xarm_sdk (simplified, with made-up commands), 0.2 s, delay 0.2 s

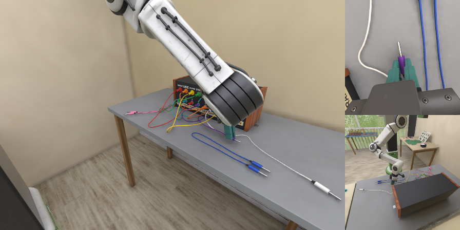R 633 -206 879, -4 -26 -96, -99 17 -1, 12. Base. Camera 18 -404 1289, 67 59 -45, 65 -76 -3
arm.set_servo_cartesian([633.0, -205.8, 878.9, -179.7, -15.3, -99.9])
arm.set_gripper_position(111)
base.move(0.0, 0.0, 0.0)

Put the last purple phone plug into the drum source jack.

arm.set_servo_cartesian([637.0, -187.3, 967.8, -180.0, -16.1, -72.0])
arm.set_gripper_position(0)
